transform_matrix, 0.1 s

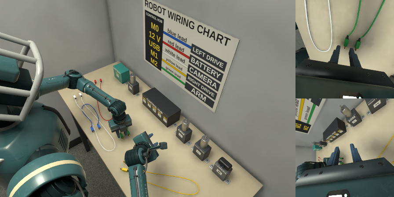R 448 -146 200, 70 41 -59, 0 -82 -57, 34. L 404 67 45, -1 1 -100, 98 -20 -1, 28. Base. Camera 123 -541 954, 43 57 -70, 80 -61 0
right matrix: 0.718 -0.004 0.696 0.448 -0.400 -0.821 0.408 -0.146 0.569 -0.571 -0.591 0.200; gripper: 0.034
left matrix: 0.198 0.980 -0.006 0.404 0.980 -0.198 0.007 0.067 0.006 -0.007 -1.000 0.045; gripper: 0.028
base: 0.000 0.000 0.000

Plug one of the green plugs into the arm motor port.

left matrix: 0.198 0.980 -0.003 0.404 0.980 -0.198 0.006 0.067 0.005 -0.004 -1.000 0.029
